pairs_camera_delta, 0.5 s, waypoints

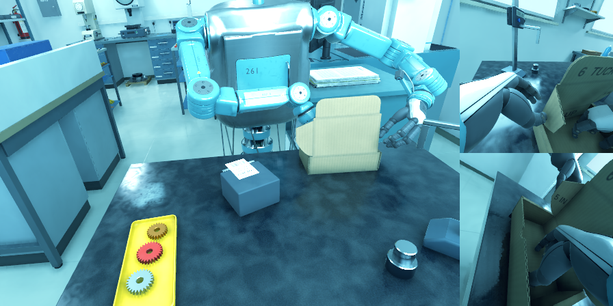R 309 12 884, 8 87 49, 82 22 -53, 37, tips 14 10 124, 15 81 125, 7 44 73. L 439 -45 778, -71 62 33, 0 -47 88, 30, tips 13 -26 123, 21 -71 126, 4 -72 125. Base. Camera 477, -8 -87 -48

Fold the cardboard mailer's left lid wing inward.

R: position x=-2 y=+11 z=+6 rotation rx=-0.1 ry=+0.0 rz=+0.4 grip=-1 thumb thumb_x=+1 thumb_y=+1 thumb_z=+0 index index_x=+0 index_y=+1 index_z=+0 middle middle_x=+0 middle_y=+0 middle_z=+0 | L: position x=-17 y=+1 z=+2 rotation rx=+0.2 ry=+0.0 rz=+0.2 grip=+9 thumb thumb_x=+4 thumb_y=+9 thumb_z=+1 index index_x=+0 index_y=+0 index_z=+1 middle middle_x=+0 middle_y=+0 middle_z=+0 | base forward=+0 left=+0 turn_left=+0.0
